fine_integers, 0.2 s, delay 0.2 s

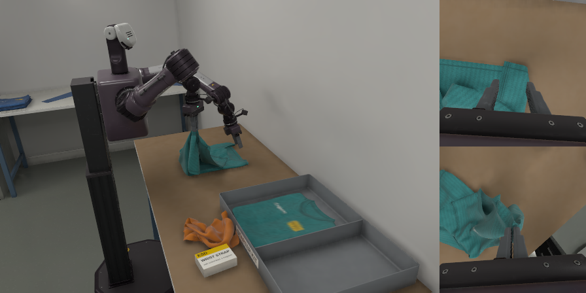R 338 -125 1077, 0 0 -100, -71 -71 0, 2. L 584 -17 915, 29 1 -96, 1 -100 0, 45. Base. Camera 13 -1600 1645, 26 88 -40, 95 -30 -5
33801,-12455,107659,28995,-12001,16,239,58447,-1689,91484,-31026,-189,-4521,4538,0,0,0

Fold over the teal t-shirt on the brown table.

33811,-12520,107659,28988,-12004,7,501,59337,-5508,88339,-30991,-183,-4764,4538,0,1,2
